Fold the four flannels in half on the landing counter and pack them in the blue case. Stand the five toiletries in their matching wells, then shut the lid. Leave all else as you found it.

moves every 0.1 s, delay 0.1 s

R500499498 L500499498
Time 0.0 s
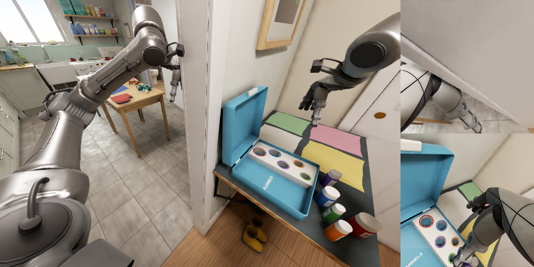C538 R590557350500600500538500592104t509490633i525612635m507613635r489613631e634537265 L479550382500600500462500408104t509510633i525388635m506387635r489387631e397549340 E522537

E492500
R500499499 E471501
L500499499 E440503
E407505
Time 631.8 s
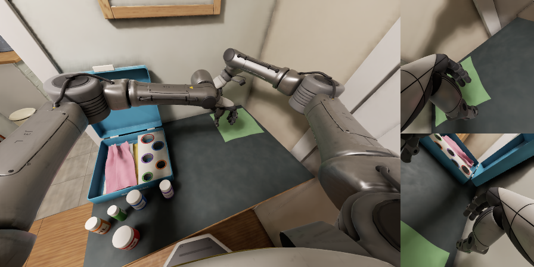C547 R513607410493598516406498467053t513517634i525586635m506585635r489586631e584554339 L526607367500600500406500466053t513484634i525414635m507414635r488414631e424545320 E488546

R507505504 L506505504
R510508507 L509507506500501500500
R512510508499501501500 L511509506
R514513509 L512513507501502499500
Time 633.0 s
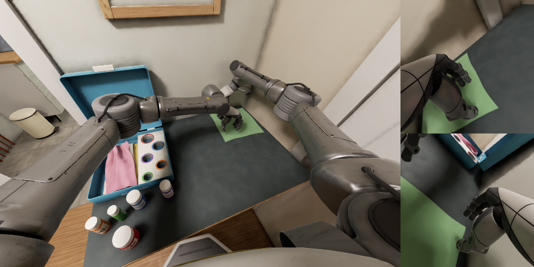C547 R526626420491599513405495469053t513517634i525586635m506585635r489586631e574564341 L538625376501600500404501471053t513484634i525414635m507414635r488414631e441560320 E488546

R502517499 L501517500501500500500
R501513498 L501513499
R500508497 L499509499
R499503496 L499504498
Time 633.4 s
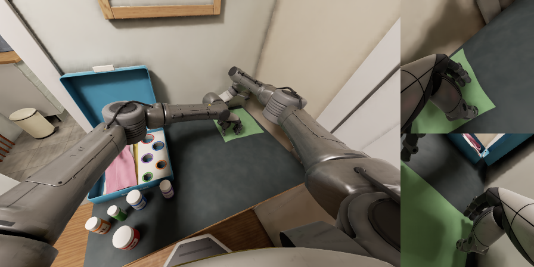C547 R527634421491599513405495469053t513517634i525586635m506585635r489586631e567567341 L539634376501600500404501472053t513484634i525414635m507414635r488414631e444565319 E488546

L499500498
L499499498
hold
R499498496
hold
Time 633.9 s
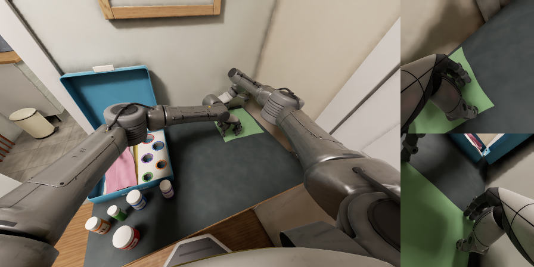C547 R527635421491599513405496469053t513517634i525586635m506585635r489586631e566568341 L539635376501600500404501472053t513484634i525414635m507414635r488414631e444566319 E488546

R499499496 L499499498
R499501496 L499501498
R498502496 L499502498
R498502496 L499502498
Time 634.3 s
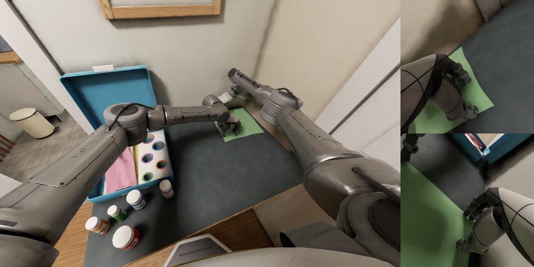C547 R527636421491599513405495469053t513516634i525586635m506585635r489586631e565568342 L539636376501600500404501472053t513484634i525414635m507414635r488414631e444566319 E488546

R499503496 L499502499
L499503499
R499503496500500501500 L500504499t500501500
hold
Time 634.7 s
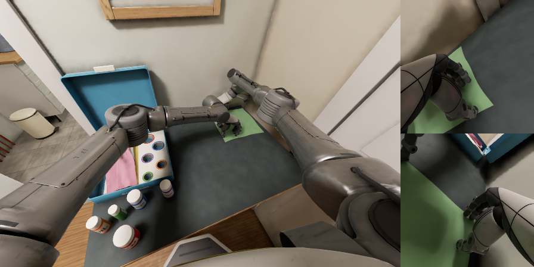C547 R527636422492599513405496470053t513516634i525586635m506585635r489586631e563568343 L539636377501600501404501472053t513483634i525414635m507414635r488414631e445567320 E488546

hold
hold
L499503499
R499502496
hold
